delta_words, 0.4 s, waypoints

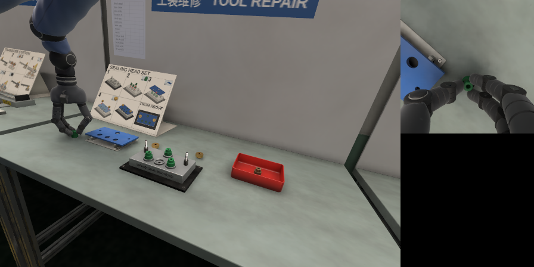R -468 319 695, 0 100 1, -95 0 -31, 6, tips 0 -17 177, 15 13 178, -15 11 178. Base. Camera 351, 4 37 93, 99 -11 0

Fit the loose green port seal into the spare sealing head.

R up 25 tipaway 0 close 6t500506498i500495499m500497499 B500500500
